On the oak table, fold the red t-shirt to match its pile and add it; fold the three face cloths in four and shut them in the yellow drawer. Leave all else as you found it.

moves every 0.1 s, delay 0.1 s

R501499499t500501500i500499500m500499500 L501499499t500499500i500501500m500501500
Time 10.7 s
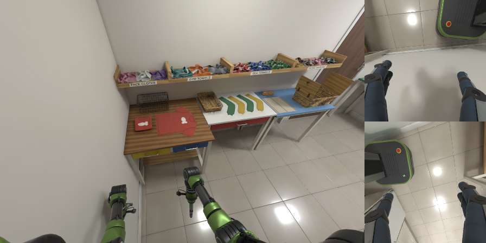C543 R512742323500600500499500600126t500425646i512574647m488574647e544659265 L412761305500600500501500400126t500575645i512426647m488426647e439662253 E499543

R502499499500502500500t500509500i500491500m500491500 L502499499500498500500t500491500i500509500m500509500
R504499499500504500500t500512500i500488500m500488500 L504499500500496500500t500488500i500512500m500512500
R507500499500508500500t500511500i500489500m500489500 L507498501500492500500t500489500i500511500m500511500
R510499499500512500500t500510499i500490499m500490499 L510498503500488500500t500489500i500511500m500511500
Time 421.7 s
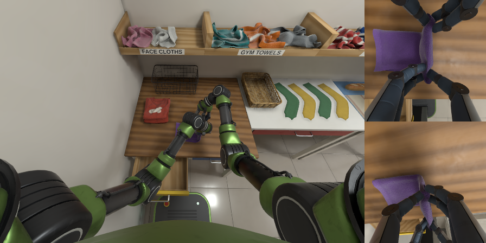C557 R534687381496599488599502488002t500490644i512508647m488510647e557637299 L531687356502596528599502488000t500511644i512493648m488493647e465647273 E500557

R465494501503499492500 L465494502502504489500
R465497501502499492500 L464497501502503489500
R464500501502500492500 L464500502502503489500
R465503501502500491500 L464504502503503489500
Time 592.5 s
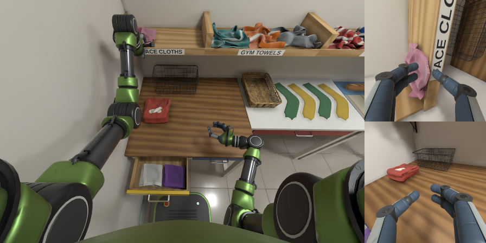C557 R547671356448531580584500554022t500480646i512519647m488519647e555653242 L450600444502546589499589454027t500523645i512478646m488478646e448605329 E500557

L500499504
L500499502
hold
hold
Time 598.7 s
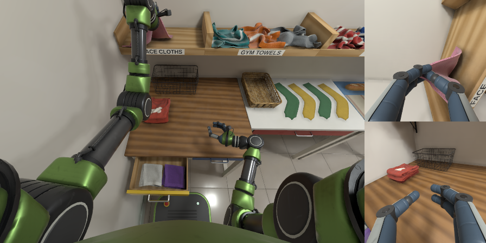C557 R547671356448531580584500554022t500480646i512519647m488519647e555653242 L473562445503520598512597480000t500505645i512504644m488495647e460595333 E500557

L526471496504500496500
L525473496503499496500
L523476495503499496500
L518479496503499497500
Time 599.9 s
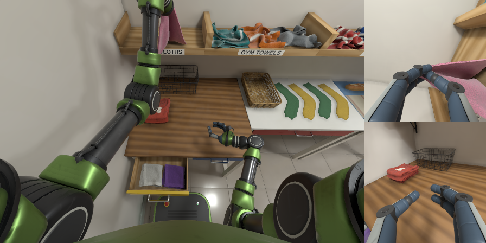C557 R547671356448531580584500554022t500480646i512519647m488519647e555653242 L488547443503513599520597486000t500505645i512504644m488495647e468587335 E500557

hold
hold
hold
hold
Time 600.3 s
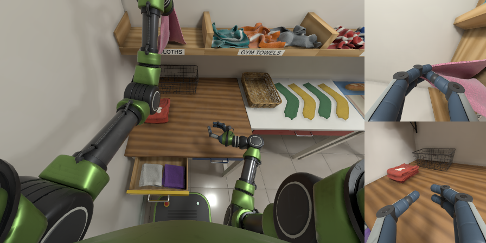C557 R547671356448531580584500554022t500480646i512519647m488519647e555653242 L487547443503513599520597486000t500505645i512504644m488495647e468587335 E500557

hold
hold
hold
hold
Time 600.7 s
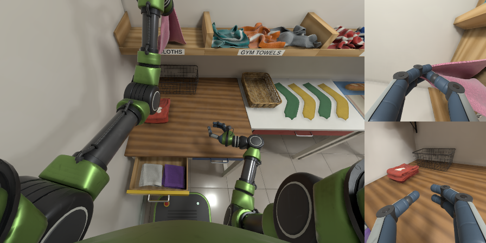C557 R547671356448531580584500554022t500480646i512519647m488519647e555653242 L487547443503513599520597486000t500505645i512504644m488495647e468587335 E500557

L499498498
L501496495501500500500
L504494492502500499500
L508491487502499498500
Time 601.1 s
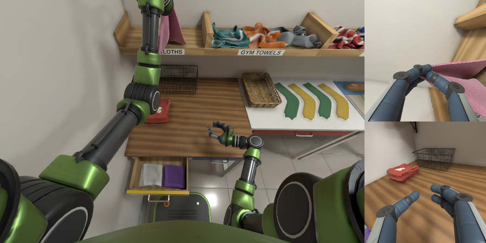C557 R547671356448531580584500554022t500480646i512519647m488519647e555653242 L488547443503513599520597487000t500505645i512504644m488495647e468587335 E500557

L511488483503499496500
L513487479503500496500
L513488477504500495500
L512492475504500495500
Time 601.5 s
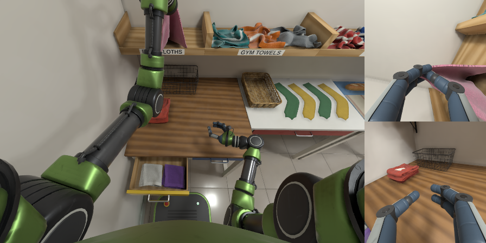C557 R547671356448531580584500554022t500480646i512519647m488519647e555653242 L492543437503510599524597490000t500505645i512504644m488495647e471589333 E500557

L511496473503499495500
L510499471503499495500
L509501470502500495500
L508504469502500495500
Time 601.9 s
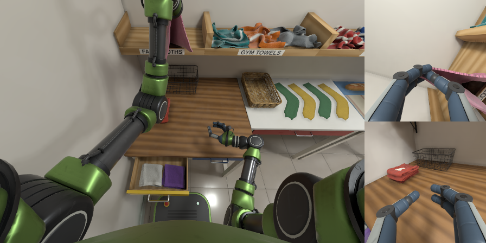C557 R547671356448531580584500554022t500480646i512519647m488519647e555653242 L496542428503506600530595494000t500505645i512504644m488495647e474594330 E500557

L507505469501500495500
L506506470501500496500
L505507471501500496500
L503508473500500496500
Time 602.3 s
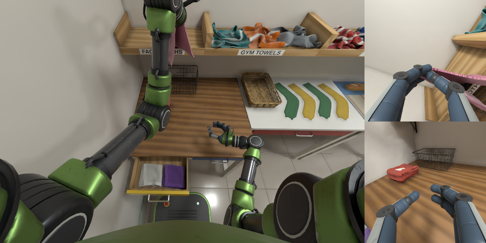C557 R547671356448531580584500554022t500480646i512519647m488519647e555653242 L499544418503504600535594495000t500505645i512504644m488495647e476601326 E500557

L503510475499500496500
L502513477498499496500
L502517477498499497500
L501520478497499497500
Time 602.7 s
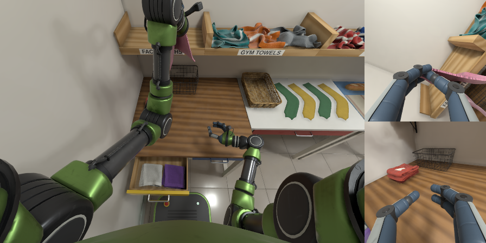C557 R547671356448531580584500554022t500480646i512519647m488519647e555653242 L500548409503505600539592494000t500505645i512504644m488495647e478607323 E500557

L502522478497500497500
L501524479497500497500
L501527480497500497500
L500528482497500497500
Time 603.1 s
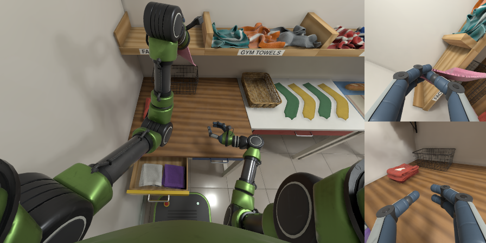C558 R542675352447531579583500555022t500480646i512519647m488519647e551657238 L495561397502508600543590492000t500505645i512504644m488495647e473618312 E500557

L500528483498500497500
L500527484498500497500
L500527485497500497500
L500526486497499497500
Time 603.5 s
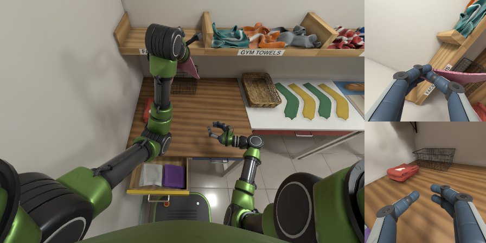C557 R547671356448531580584500554022t500480646i512519647m488519647e555653242 L501566397503511599546588488000t500505645i512504644m488495647e476622311 E500557

L499526486497499497500
L499526487497499497500
L499526488496500497500
L499526489496500498500
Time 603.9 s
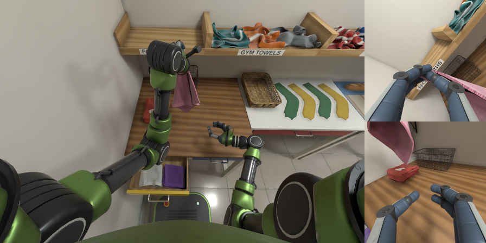C558 R542675352447531579583500555022t500480646i512519647m488519647e551657238 L496581387502515599549586486000t500505645i512504644m488495647e470633299 E500557

L498527489496500498500
L499528489497499498500
L499528490497499498500
L499528490497499497500
